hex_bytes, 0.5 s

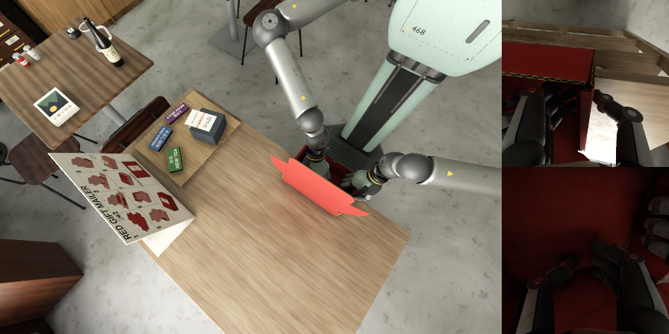R 191 868 259, 10 91 -40, 78 -32 -53, 18, tips 0 -18 144, 23 18 147, 0 18 146, -23 18 147. L 316 863 222, -24 96 -10, 76 12 -64, 20, tips 0 17 144, 23 -23 145, 0 -21 146, -23 -19 146. Base. Camera 894, -6 93 36, 100 6 0

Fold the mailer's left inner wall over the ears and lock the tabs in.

7EE8167C7800800800B7F8008008008008008008008008008008008007F68307DA8568117FEFFE8007BA7DA8008527F180084F7DF80084A7E1800800800
